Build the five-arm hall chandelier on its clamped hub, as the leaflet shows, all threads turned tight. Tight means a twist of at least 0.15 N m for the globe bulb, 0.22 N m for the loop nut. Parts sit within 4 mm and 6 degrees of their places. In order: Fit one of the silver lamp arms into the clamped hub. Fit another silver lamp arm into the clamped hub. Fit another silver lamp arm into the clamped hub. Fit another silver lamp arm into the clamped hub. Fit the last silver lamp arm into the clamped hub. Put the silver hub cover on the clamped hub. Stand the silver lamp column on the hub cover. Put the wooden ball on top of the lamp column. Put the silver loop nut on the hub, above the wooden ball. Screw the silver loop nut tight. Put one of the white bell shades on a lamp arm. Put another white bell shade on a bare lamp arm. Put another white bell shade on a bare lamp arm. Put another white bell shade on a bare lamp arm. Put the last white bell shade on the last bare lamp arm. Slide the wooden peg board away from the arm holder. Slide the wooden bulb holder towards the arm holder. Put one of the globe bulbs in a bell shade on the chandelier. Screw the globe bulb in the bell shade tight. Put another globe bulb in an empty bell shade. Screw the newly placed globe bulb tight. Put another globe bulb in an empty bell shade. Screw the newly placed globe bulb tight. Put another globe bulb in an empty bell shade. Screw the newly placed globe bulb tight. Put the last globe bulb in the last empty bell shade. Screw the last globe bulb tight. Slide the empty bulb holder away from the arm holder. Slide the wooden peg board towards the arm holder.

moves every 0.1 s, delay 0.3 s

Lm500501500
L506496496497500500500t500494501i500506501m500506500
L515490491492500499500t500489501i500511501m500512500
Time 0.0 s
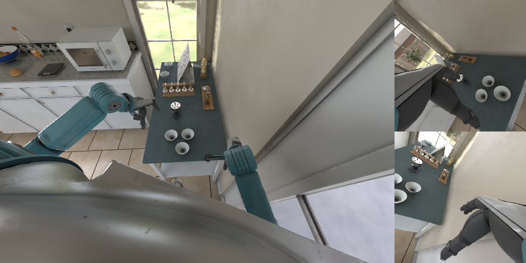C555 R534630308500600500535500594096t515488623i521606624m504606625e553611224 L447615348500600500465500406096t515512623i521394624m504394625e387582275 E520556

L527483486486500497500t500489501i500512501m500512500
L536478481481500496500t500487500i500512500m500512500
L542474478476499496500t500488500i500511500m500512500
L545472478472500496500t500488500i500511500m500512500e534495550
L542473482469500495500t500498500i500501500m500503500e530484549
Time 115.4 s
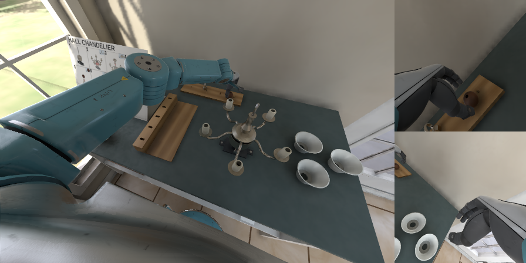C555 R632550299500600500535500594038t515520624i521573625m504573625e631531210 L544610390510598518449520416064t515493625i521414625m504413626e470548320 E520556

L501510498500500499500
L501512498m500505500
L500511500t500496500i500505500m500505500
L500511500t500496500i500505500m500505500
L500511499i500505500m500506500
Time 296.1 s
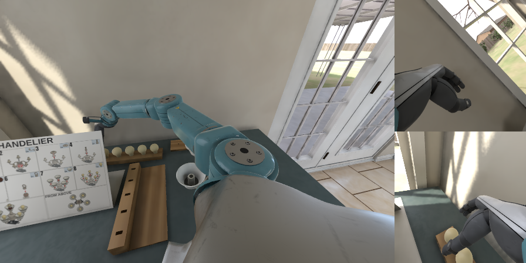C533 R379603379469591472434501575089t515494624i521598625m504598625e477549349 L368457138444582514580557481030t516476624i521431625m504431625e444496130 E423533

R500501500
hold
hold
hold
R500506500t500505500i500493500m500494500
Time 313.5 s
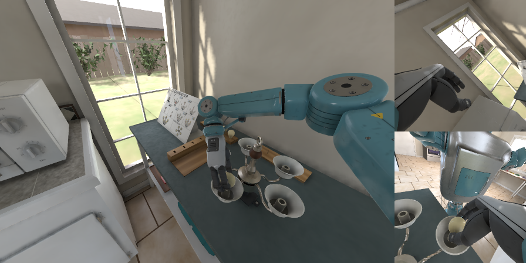C532 R523583314532591474435500424036t515519624i521571625m504571625e575526309 L361458305488582556518557420030t516476624i521431625m504431625e388496234 E487532

R504502503500558501500
R504502502500558501500e557499461
R505502501500554501500e546495459
R505502501500550501500e537496462
R503502500500537502500e524496472
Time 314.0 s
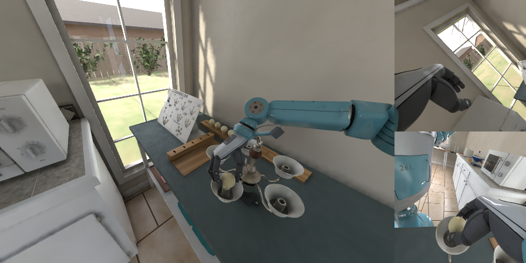C532 R523583314498591459400501507036t516520624i521571625m504572625e606530295 L361458305488582556518557420030t516476624i521431625m504431625e388496234 E487532

R501501500500518502500
hold
R500501501500501500500
hold
hold
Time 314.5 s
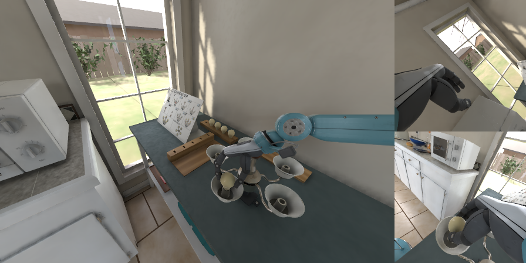C532 R523583314477591466417500555036t516520624i521571625m504572625e617528284 L361457305487582556518557420030t516476624i521431625m504431625e389496234 E487532

R501501500500501500500t500514497i499489497m500494498
Rt500505499i500496499m500498499e501505500
Rt500499500i500501500m500501500
R500502501500497499500t500499500
R499501501502478494500t500498500i500502500m500502500
R496500500505458490500t500498500i500502500m500503500
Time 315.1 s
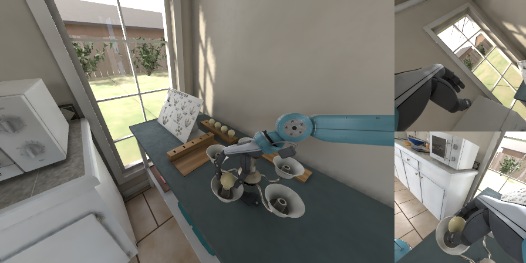C532 R523583314477591466417500556038t516519624i521572625m504572625e617529284 L361457305487582556518557420030t516476624i521431625m504431625e388496234 E487532

R494499499507447489500t500495500i500506500m500506500
R495499497508446490500t499495500i500507500m500506500
R496499496510446492500i500505500m500505500e456491527
R498500496512446493500t499499500e460489520
R499499496514446496500e467491514
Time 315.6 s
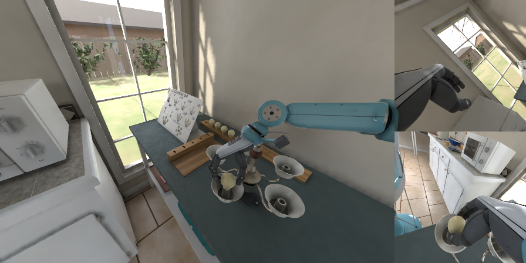C532 R523584314515595472401513490049t516514624i521578625m504578625e601527298 L361458305487582556518557420030t516476624i521431625m504431625e388496234 E487532

R500500496514446498500e475494509
R502500495514446501500e485494505
R503500495513446503500e494497500
R504500497512447506500e503498499
R504500499510447508500e509500497
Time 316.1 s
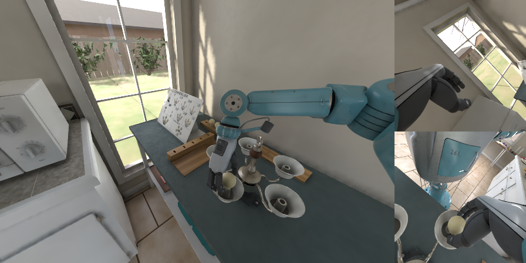C532 R523583314526595520453530417052t515513624i521580625m504581625e586523305 L361457305487582556518557420030t516476624i521431625m504431625e389496234 E487532

R505500500506447506500e508504497
R504500501502448502500e504504500
R503500502500448500500e500499500
R502500502500448500500
R502500502500448500500e502500499
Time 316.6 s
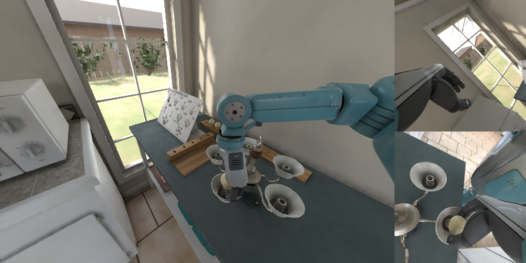C532 R524583314483590539535543417052t515513624i521580625m504581625e588524304 L361457305487582556518557420030t516476624i521431625m504431625e388496234 E487532

R502501503500452500500
R501500502500470499500
R500500500500488500500
R500500500500498500500
hold
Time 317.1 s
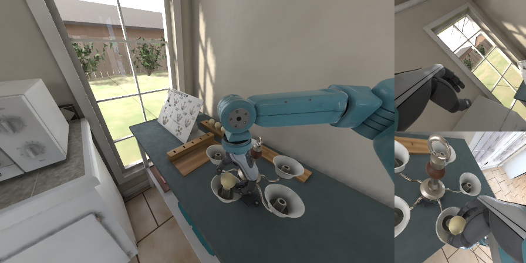C532 R524583314460591515584543467052t515513624i521580625m504581625e589524304 L361457305487582556518557420030t516476624i521431625m504431625e388496234 E487532

hold
R500500500500501500500t500506500i500495500m500495500
hold
R500499500500501500500i500495500m500495500
Rt500504500i500495500m500495500
